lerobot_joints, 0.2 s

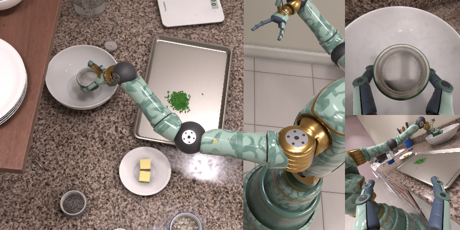R joints 38 35 -13 96 125 -88 53, 382 -101 128, -18 98 -9, 91 13 -39, 83, tips 0 -50 96, 0 49 97. L joints 79 46 -56 50 -132 59 -63, 604 423 80, 63 28 -72, 41 -91 1, 61, tips 0 36 96, 0 -36 97. Torso joints 360. Camera -59 804 1337, 30 -35 -89, -64 -76 9
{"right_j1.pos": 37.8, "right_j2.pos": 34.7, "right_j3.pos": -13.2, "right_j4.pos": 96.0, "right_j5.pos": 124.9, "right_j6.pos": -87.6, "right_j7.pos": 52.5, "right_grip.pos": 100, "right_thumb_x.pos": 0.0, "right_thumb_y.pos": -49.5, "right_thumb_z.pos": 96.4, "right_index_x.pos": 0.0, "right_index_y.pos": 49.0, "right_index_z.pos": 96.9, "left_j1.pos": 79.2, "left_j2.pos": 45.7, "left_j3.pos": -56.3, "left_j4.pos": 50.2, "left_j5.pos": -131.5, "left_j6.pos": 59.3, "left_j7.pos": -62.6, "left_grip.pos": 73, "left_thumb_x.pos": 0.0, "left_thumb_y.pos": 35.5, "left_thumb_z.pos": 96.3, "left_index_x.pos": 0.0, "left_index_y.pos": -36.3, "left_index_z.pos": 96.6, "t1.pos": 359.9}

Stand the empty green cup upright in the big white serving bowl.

{"right_j1.pos": 37.7, "right_j2.pos": 34.7, "right_j3.pos": -13.2, "right_j4.pos": 96.1, "right_j5.pos": 124.9, "right_j6.pos": -87.6, "right_j7.pos": 52.6, "right_grip.pos": 100, "right_thumb_x.pos": 0.0, "right_thumb_y.pos": -49.5, "right_thumb_z.pos": 96.5, "right_index_x.pos": 0.0, "right_index_y.pos": 49.0, "right_index_z.pos": 96.9, "left_j1.pos": 77.4, "left_j2.pos": 43.1, "left_j3.pos": -56.6, "left_j4.pos": 44.4, "left_j5.pos": -131.4, "left_j6.pos": 54.4, "left_j7.pos": -64.3, "left_grip.pos": 56, "left_thumb_x.pos": 0.0, "left_thumb_y.pos": -0.5, "left_thumb_z.pos": 86.8, "left_index_x.pos": 0.0, "left_index_y.pos": 15.3, "left_index_z.pos": 72.8, "t1.pos": 360.0}
